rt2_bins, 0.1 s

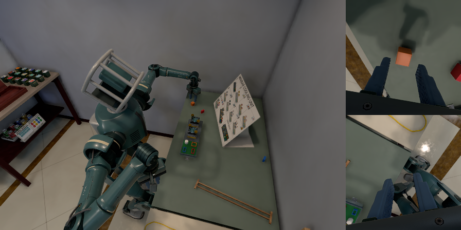R 302 -278 274, 0 0 -100, -74 -67 1, 31. L 326 562 66, 0 0 -100, 83 -55 0, 41. Base. Camera 492 -600 1011, -20 69 -69, 97 26 -2

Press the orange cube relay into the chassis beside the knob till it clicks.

0 128 128 128 128 128 128 184 128 128 128 128 128 128 161 128 128 128
